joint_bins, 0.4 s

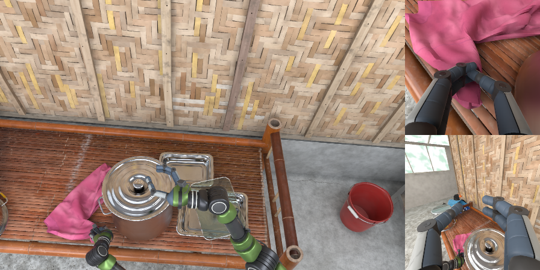R joints -59 109 36 41 -60 66, 450 495 694, 59 81 4, 81 -59 0, 35, tips 0 -27 146, 12 26 147, -12 26 146. L joints 65 41 84 54 -93 69, 492 812 30, 54 51 -67, 69 -72 0, 0, tips 0 -1 142, 12 -1 145, -12 -1 145. Torso joints 10. Camera -176 384 1783, 60 -3 -80, 4 -100 7

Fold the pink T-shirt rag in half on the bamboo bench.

128 128 127 128 128 128 70 128 128 128 128 128 128 128 128 128 128 128 127 128 128 128 0 128 128 128 128 128 128 128 128 128 128
